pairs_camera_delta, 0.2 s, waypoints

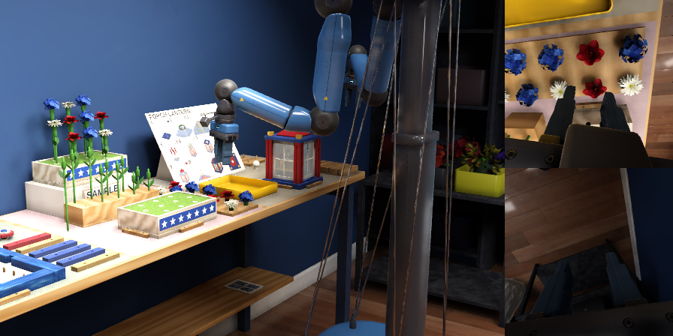R 435 -275 2961, -3 93 37, -73 -27 62, 42. L -96 -26 2208, -6 98 21, 60 21 -77, 33. Base. Camera 1425, 0 -98 -21

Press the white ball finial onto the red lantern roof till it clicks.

R: position x=-50 y=+26 z=-19 rotation rx=-3.5 ry=+1.3 rz=+3.3 | L: position x=+0 y=+0 z=+0 | base forward=+0 left=+0 turn_left=+0.0
